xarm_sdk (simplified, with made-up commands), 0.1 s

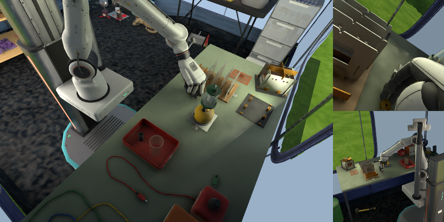R 510 272 22, 0 0 -100, 97 -23 0, 19, tips 22 45 176, 34 85 178, 9 87 178, -14 57 90, -30 56 82. Base. Camera 697 -363 684, -27 54 -80, 84 54 7
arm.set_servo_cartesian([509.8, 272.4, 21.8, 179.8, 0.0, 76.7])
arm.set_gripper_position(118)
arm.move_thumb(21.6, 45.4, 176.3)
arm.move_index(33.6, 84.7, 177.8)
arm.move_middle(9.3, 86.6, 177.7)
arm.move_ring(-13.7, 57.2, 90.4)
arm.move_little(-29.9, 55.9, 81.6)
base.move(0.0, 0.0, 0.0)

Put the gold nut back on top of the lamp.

arm.set_servo_cartesian([510.0, 272.4, 29.9, 179.8, 0.0, 76.7])
arm.set_gripper_position(27)
arm.move_thumb(22.3, 53.4, 174.5)
arm.move_index(32.9, 81.8, 176.8)
arm.move_middle(9.2, 82.4, 176.7)
arm.move_ring(-13.7, 57.2, 86.4)
arm.move_little(-28.9, 56.9, 77.6)
base.move(0.0, -0.1, 0.0)
